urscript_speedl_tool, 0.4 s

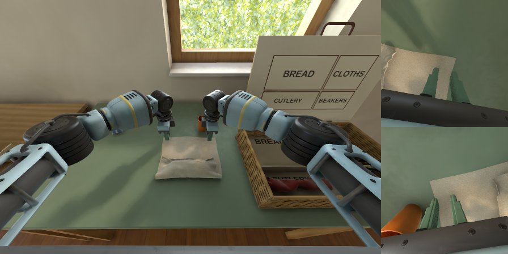R 95 490 427, 0 100 -2, 0 -2 -100, 24. L -118 492 432, -1 100 -1, -1 1 100, 24. Base. Head 0 45. Camera 529, 0 70 71, 100 0 0

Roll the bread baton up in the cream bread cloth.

speedl(in_tool([0.001, -0.010, 0.009, 0.01, 0.00, 0.00]), a=5) # right
rq_move(199) # right
speedl(in_tool([0.000, 0.009, 0.006, 0.00, -0.01, -0.01]), a=5) # left
rq_move(199) # left
set_base([0.000, 0.000, 0.000])
set_head([0.00, 0.00])
